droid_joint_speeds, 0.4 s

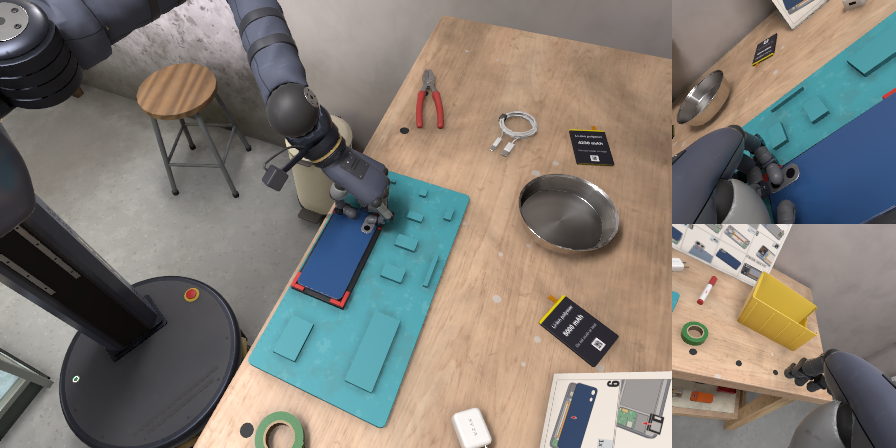R joints 124 18 -84 123 90 -96 105, 371 11 281, 0 0 -100, 100 0 0, 96, tips 15 -12 123, 21 106 124, 4 106 125, -13 107 122, -28 104 102. L joints 75 102 -97 123 44 -49 67, 403 491 19, 2 0 -100, -90 -43 -2, 7, tips 17 -31 105, 18 -63 105, 7 -43 74, -10 -40 66, -21 -39 59. Torso joints 686. Base. Camera 700 217 616, -45 33 -83, 66 75 -6

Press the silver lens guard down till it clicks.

[0.00, 0.01, 0.01, 0.01, 0.01, 0.00, 0.01, 0.00, 0.000, 0.000, 0.000, 0.000, 0.000, 0.000, 0.000, 0.000, 0.000, 0.000, 0.000, 0.000, 0.000, 0.000, 0.000, 0.02, 0.04, 0.07, 0.04, 0.09, -0.06, -0.07, 0.88, -0.001, 0.009, 0.004, -0.003, -0.010, 0.006, 0.000, 0.000, 0.000, 0.000, 0.000, 0.000, 0.000, 0.000, 0.000, 0.000, 0.000, 0.000, 0.000]
